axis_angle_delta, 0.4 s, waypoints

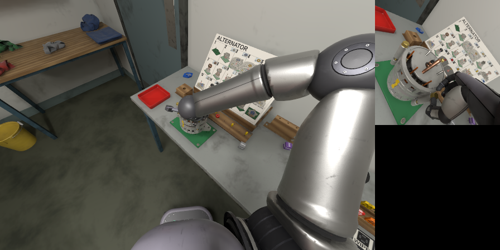R 470 -90 153, 0 0 -100, 79 -61 0, 10, tips 14 24 90, 14 55 91, 5 36 62, -9 33 55. Base. Head -6 54. Camera 123 -8 613, 58 -6 -81, -10 -100 0

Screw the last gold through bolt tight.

position: -0.1 0.0 0.0; rotation: -0.17 0.04 -0.98 2.4; gripper: 0.5; thumb: 0.0 0.0 0.0; index: 0.0 -0.8 0.0; middle: 0.0 0.0 0.0; ring: 0.0 0.0 0.0
base: 0.0 0.0 0.0
